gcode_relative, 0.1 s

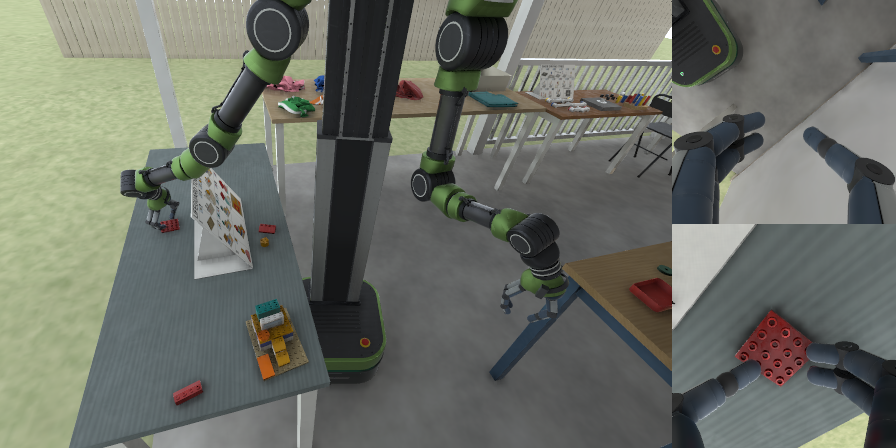R -59 -689 23, 0 0 -100, 93 -37 0, 39, tips 0 -29 129, 12 27 131, -12 27 131. L 459 402 221, 0 0 -100, 57 82 0, 38, tips 0 28 146, 12 -27 146, -12 -27 147. Base. Camera 916 -137 879, -76 8 -65, 4 100 8

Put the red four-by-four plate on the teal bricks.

T1 G91 G1 X0.1 Y0.1 Z-3.0
T2 G91 G1 X0.0 Y0.0 Z0.0 A0.0 B0.0 C0.0 S37.0
